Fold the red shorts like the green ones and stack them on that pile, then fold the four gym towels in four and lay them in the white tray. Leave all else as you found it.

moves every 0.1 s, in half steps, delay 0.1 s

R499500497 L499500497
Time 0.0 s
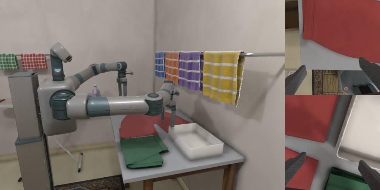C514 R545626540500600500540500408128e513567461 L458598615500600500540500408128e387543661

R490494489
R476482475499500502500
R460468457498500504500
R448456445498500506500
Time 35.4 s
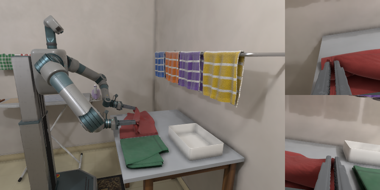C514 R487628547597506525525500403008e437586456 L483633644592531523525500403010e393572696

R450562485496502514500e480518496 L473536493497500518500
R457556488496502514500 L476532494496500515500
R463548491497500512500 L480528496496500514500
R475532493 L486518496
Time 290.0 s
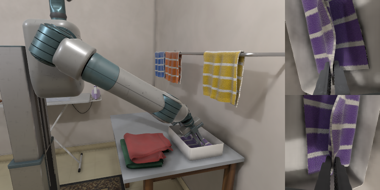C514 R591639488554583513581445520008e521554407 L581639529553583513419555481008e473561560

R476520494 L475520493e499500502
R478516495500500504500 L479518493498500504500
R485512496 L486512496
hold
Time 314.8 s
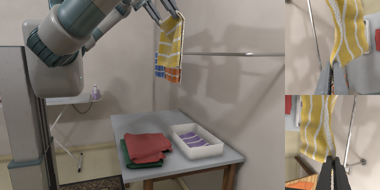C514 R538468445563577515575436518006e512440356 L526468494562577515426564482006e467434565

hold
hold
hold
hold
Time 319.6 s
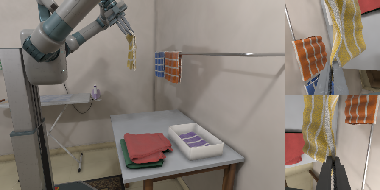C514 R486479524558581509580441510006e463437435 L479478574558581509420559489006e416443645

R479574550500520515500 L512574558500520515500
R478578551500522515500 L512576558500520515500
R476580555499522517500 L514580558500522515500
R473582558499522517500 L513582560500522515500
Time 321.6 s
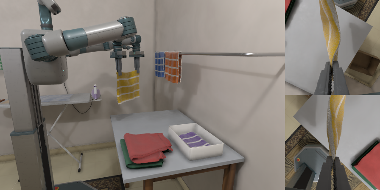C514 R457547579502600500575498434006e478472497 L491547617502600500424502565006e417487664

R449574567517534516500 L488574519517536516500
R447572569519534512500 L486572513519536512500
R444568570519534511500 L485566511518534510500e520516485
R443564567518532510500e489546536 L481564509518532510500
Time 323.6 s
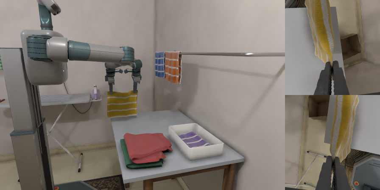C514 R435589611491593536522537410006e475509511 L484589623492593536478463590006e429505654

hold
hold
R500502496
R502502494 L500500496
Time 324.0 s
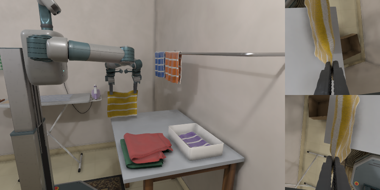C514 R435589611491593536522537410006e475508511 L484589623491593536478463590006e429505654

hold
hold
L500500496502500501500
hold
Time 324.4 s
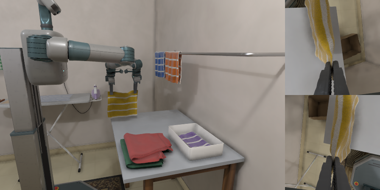C514 R435589610491593536522537410006e476509511 L485589623491593536478463590006e430505654

hold
hold
hold
R500510489502502501500 L500510489
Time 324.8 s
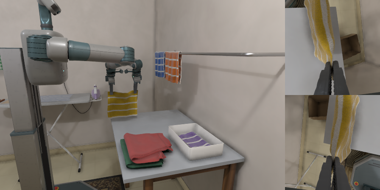C514 R435589610491593536522537410006e476509511 L485589622491593536478463590006e430505653

R503522482 L503520482
R506532472 L506530472502502501500
R506536466504500502500 L508534466
R507536459504500502500 L507538459504502502500
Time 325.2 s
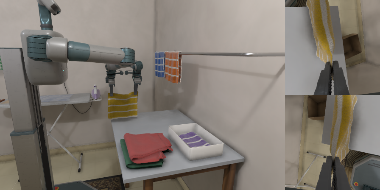C514 R436592608491593537522538410006e476511508 L486592620491593537478462590006e432506651

R508538456506500502500 L506538455506500501500
R507540453506500502500 L508540451508500501500
R509546449506500502500e516530444 L508544451
R509548449506500502500e514530443 L509548449506500501500
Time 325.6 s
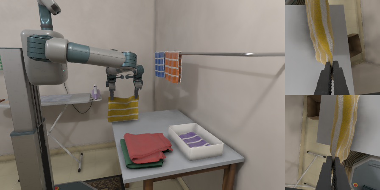C514 R438598602490592539521540411006e479516501 L487598613490592539478460589006e436511645

R509552447506500502500e512532442 L509552449506500501500
R509556449506500501500e509536443 L509556447506500501500
R509560447506502501500e508542436 L509558447506502501500
R508560447506502501500e505542437 L509560447506500501500
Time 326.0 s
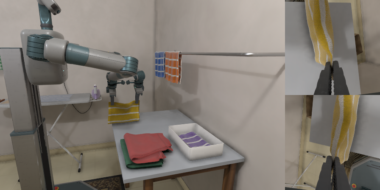C514 R440608592489590542521544413006e481522491 L489608604489590543479456587006e442517635

R508562445507500503500e502542434 L510560446506500501500
R511562444508500501500 L511560444506500501500
R511562444 L511560444506502501500
R511560444506500501500 L509560443506502501500
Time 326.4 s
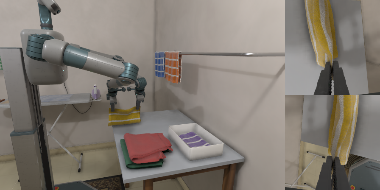C514 R441618583489588546520547414006e481530480 L491618595489588546479453586006e446524624

R509560443508500501500 L509560443506500501500
R509560443507500503500 L511558444508500501500
R511560444508500501500e492530433 L510558446508500501500
R510558446508500501500 L510556446508502501500
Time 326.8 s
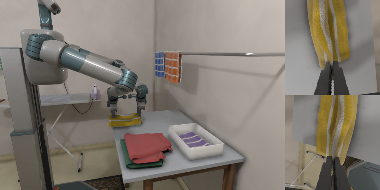C514 R443628574488586549520551416006e479538468 L493628586487586549480449584006e449532610

R510556446508500501500 L509556447506500501500
R509550447 L509550447506500501500
R509548449506500502500 L509546449506500501500
R510542452506500502500 L509540449506502501500
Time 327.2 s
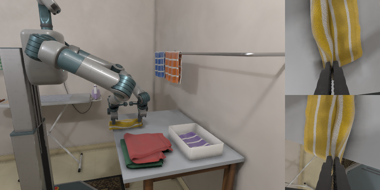C514 R445637564487584553520554418006e477544457 L495637576486584553480446582006e449540595

R510536452508500501500 L510536452506502501500
R509528454 L507530453506500501500
R508524456504500500500e497496457 L506522455
R507520459504500502500e499490467 L505518459504500500500
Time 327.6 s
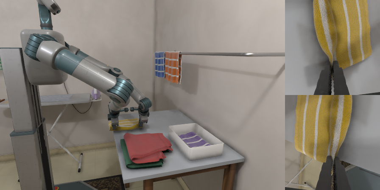C514 R447643556486582556519558421006e474547448 L496643568486582556481442579006e448546578

R505516463e502486470 L507514464
R504510476e502488481 L503510477
Re504490491
L498500499
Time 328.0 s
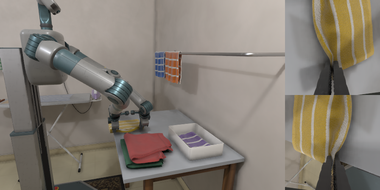C514 R448645550486581557519559422006e473546442 L497645562486581557481441579006e445549565

hold
hold
hold
hold
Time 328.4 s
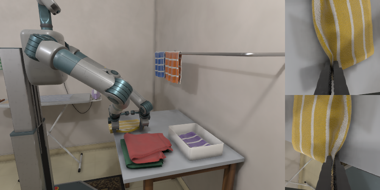C514 R448646550485581557519559421006e474546442 L498645562486581557481441579006e445549565

hold
R494502504 L497502503
L496502505
hold
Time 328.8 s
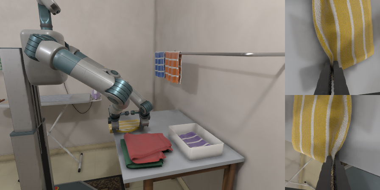C514 R448646550486581557519559421006e473546442 L498645562486581557481441579006e445549564

hold
hold
R497500501501500498510 L496498500500500500510
R498500499501500498518 L496498498502500501518
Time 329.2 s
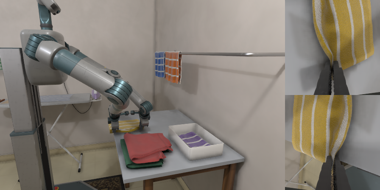C514 R448646550486581557519559421006e473547442 L497646562486581557481441579006e445549565

R500498500
R501496498500500500504 L497496497500500500504
R503488488 L501488487
R505480478500500500504 L505478478498500499504
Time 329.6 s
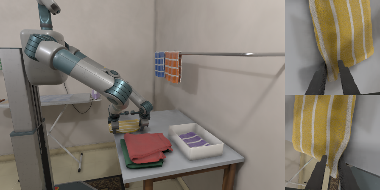C514 R448645550486581557519559422028e473547442 L497645562486581557481441578028e445549563

R504470469496498498500e516456478 L505468474496498498500
R503462467493496497505e523442488 L501460478493496497506
R502454464487492494500e533422503 L497450486485492494500e533452571
R502448466481488494504e538410518 L493444491479488493503e533444597
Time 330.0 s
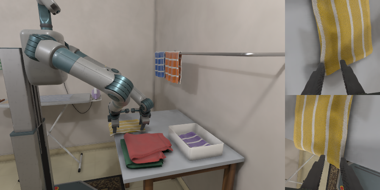C514 R449640545486582555521557420037e475542438 L498640557486582555479443580038e447546564

R499450471475484492500e541406537 L492446494475484492500
R496456479474482489500e538412553 L487454494474480489500
R492464483475478487500e534418563 L483464499476476485500
R492468488477476483503 L481468505477474483503
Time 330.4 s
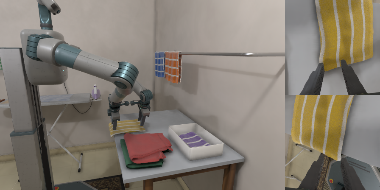C514 R450631540486589543531545416041e481528442 L497631556486590542469456584041e451538582

R492472492477474482500 L477470514477472482500
R492474494476472481500e519442571 L471472522477472482500
R493476497476470481500e515446576 L464474533476470481500
R492476499476470481504 L460474542476470481504
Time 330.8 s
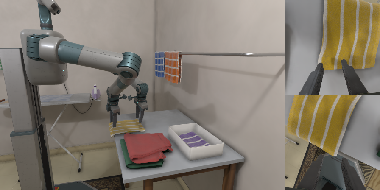C514 R449626538490595529547530417044e485518453 L494626558491596528451472583044e451535601

R494476499476470479500 L455476548476468481500
R496478500475468478500e503454589 L451478553474468480500
R494480499475468478500e498460591 L447480558474468480500
R496482500473468477504 L446482560475468478504
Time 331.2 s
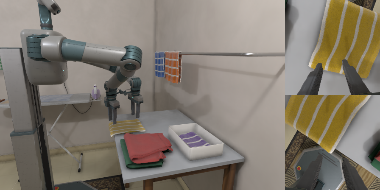C514 R448622538498599514565511424048e486511467 L487622566499599512434491575048e443534624

R493484501473468477500 L444484559475468478500
R495486502473468477500 L442486558475468478500
R493488501475468478500 L442490554473466477500
R495490502475468476507 L442494549475466478508
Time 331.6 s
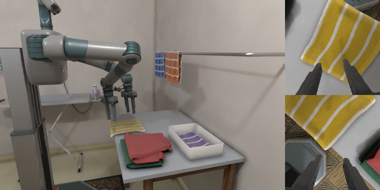C514 R448619539510599498578491438052e485505484 L477618577512599498421511561052e428535646

R495494502478466475500 L444496544478466475500
R494498504481466472506e469498587 L442498538485466474506
R492500508488464473500e475518563 L437504534490466472500
R492504509492464473506e478538547 L431508529493464471506
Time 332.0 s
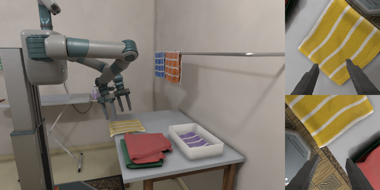C514 R447618540526596489586472457065e480502501 L468618585527596489414529542066e409538662

R491508511495464472500e476554540 L425510527495464472500
R489512515496464470505e475562539 L420512524495464472506
R487514516496466470500e473566538 L418514524495464472500
R486514518497466472506e471566533 L417516521495466472505
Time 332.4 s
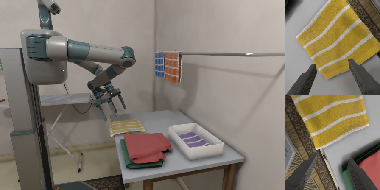C514 R446619542541591492587459474076e476511509 L457619590543590493413543524078e391544669

R484516517497466472500e472564529 L419518515497466472500
R485518515496468474505e471568522 L424520511497468472505
R483522514496468474500e469568522 L430520507496468474500
R484522513498470475503e470568515 L436520503496470474500
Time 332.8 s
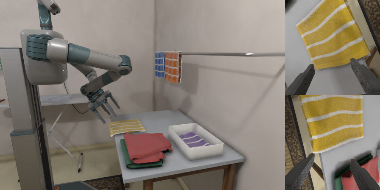C514 R443621545557582500582443495087e471523514 L442622594559581501419559503088e375553670

R482524512498472475500e468568513 L443522502498472475500
R481526509499476476500e469570506 L449528498501478477500
R481532505499480476500e465578500 L454534496503482477500
R480538502504484476500e461584494 L459540493505486478503
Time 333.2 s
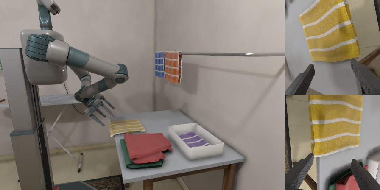C514 R441625547566574508574433508090e465536517 L433626594568573509428568491088e363561667

R478546501506486476500e457588488 L462544492505488478500
R477550499505488478500e456586486 L466546492504490480500
R478552499504490480500e456576486 L469544491503492482500
R483550499503492484500e462564486 L473540493504494485500
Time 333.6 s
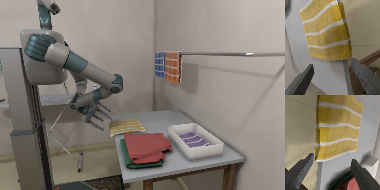C514 R437632548575564516563423512090e458551515 L427633593575564516438577487091e355569661

R487536499502494490500e476540490 L481528494502496490500
R494520499
hold
hold
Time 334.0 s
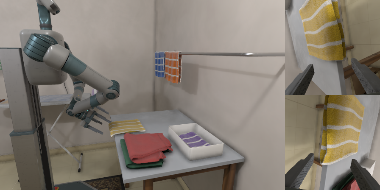C514 R435638548579558519557419514090e453560513 L423638593579558519444582486091e351573658

hold
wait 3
L501502498
L502502496
hold
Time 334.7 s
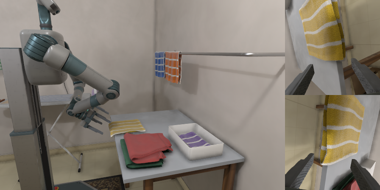C514 R435638549579559519557419514090e453560513 L423638593579558519444581486091e351573658

hold
hold
R506508496502500496500e503506488 L505512493502500496500
R513516495502500494503e501516477 L513522490502500494503
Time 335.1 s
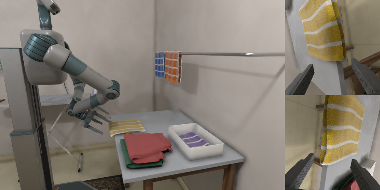C514 R435638549579559519557419514090e453560513 L424638593579558519444581486091e352573657

R521524492504500491500e501524468 L522534485503500493500
R527526492503500488500e500526465 L530538487504500491500
R532528492503500488500e498528464 L536540487503500488500
R537526496503500488503e500524465 L539538491503500488500
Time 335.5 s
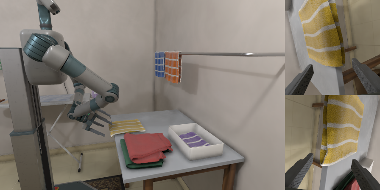C514 R438642548581555520553416513093e452564509 L427643591581555520447584487094e353577654

R539526499502500490500e504520460 L543536497
R540524504e507516457 L545534502502498496503
R541524507e509514454 L545530506
R538522508e511512455 L546526509
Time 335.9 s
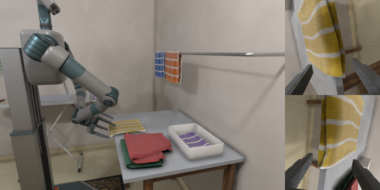C514 R446646548585549520548413512096e452568502 L435649590584550521452587488097e357580650

R536516507e512508462 L543520512500500500500
R530512506501498498496e511504470 L537514509500502500497
R515506504e506504476 L519502506
R502500501502500501494e503508477 L504492502500500500495
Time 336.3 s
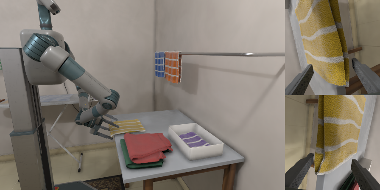C514 R452649549585549520548413512092e453571496 L443653592584550521452587488094e361581649

R491494496502500501500e501510478 L490484498
R486490496502500501494e498510480 L483480493500500500494
R485488494e497510481 L482478492
R487490494500500500494e497510481 L482478492500500500494
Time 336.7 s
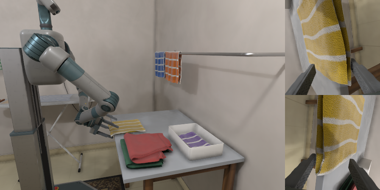C514 R451648549584549521548413511080e452573492 L442650592584550521452587488083e361580650

R487490494e497510481 L483480495
R489492495500500500494e496510483 L483484495501500498494
R493494497e498506488
R496498498501500498494 L493496497500500500494
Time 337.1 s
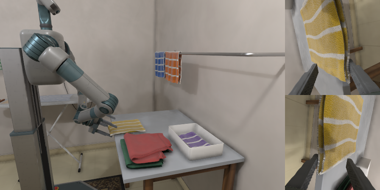C514 R449646549584550521548413511068e451575489 L439646591584550521452587488071e359579651

hold
R499502497501500498494 L498500499500500500494
hold
R499502497500500500494 L499502497500500500494
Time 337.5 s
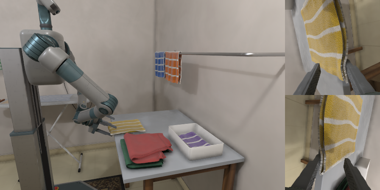C514 R449646549585549521548413511056e451576488 L438646591584550521452587488059e359579651

hold
R499500497500500500494 L499502497500500500494
hold
L499500497501500498497
